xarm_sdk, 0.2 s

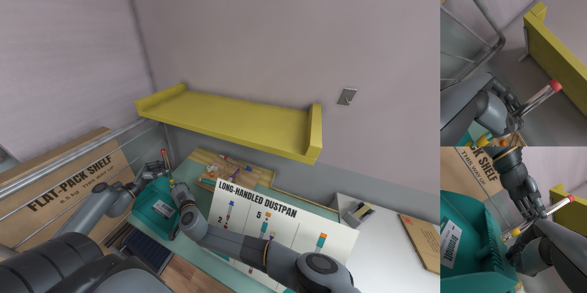R 404 389 918, 54 36 -76, 25 79 56, 0, tips 14 47 120, 24 51 125, 6 54 126, -13 47 121. L 421 469 1029, 76 -65 0, -65 -76 -4, 12, tips 16 -28 124, 24 -57 124, 6 -57 124, -13 -56 121. Head 29 38. Camera 122 39 1507, 69 38 -61, 48 -88 0
right.set_servo_cartesian([403.8, 389.2, 917.7, 143.6, 19.9, 148.6])
right.set_gripper_position(0)
right.move_thumb(13.9, 47.2, 120.3)
right.move_index(23.8, 51.2, 125.0)
right.move_middle(5.6, 53.7, 125.9)
right.move_ring(-12.6, 47.4, 121.2)
left.set_servo_cartesian([421.1, 469.0, 1029.2, -92.9, -87.9, -127.7])
left.set_gripper_position(110)
left.move_thumb(16.0, -28.2, 124.0)
left.move_index(24.4, -57.2, 124.4)
left.move_middle(5.6, -57.2, 123.8)
left.move_ring(-13.4, -55.8, 121.0)
head.move(28.9, 38.0)

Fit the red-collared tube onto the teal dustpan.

right.set_servo_cartesian([406.7, 389.4, 906.3, 144.5, 19.7, 148.9])
right.move_thumb(17.5, 45.8, 121.4)
right.move_index(22.9, 45.1, 122.4)
right.move_middle(5.6, 47.3, 123.0)
right.move_ring(-13.0, 47.3, 121.2)
left.set_servo_cartesian([425.2, 471.8, 1026.1, -95.6, -88.4, -138.0])
left.set_gripper_position(0)
left.move_thumb(17.6, -46.3, 119.0)
left.move_index(23.5, -48.4, 120.8)
left.move_middle(5.6, -54.9, 122.6)
left.move_ring(-13.4, -52.1, 119.6)
